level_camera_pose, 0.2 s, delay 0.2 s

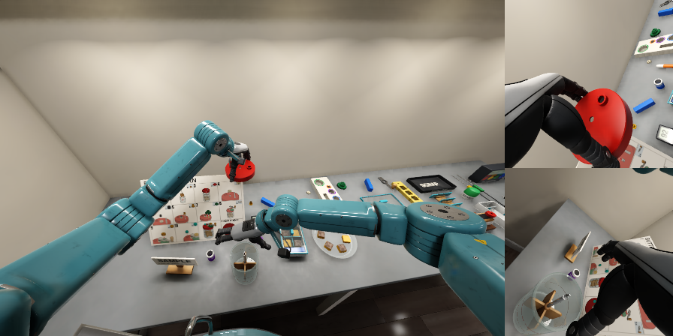R -31 551 255, -6 100 2, -99 -6 9, 96, tips 15 -35 108, 21 129 108, 4 127 111. L -45 408 482, 1 100 7, -42 6 -90, 96, tips 15 17 121, 21 -106 124, 4 -104 126. Base. Head 8 40. Camera 751, 0 65 76, 100 0 0
R492638314494600502401494509096t500500500i500500500m500500500 L489602370501600507458506410096t500500500i500500500m500500500 B500500500 E500500

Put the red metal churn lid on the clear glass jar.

R493637314491600498401491514096t500504503i500496503m500499501 L489602370501600507458506410092t500486504i499509503m500507500
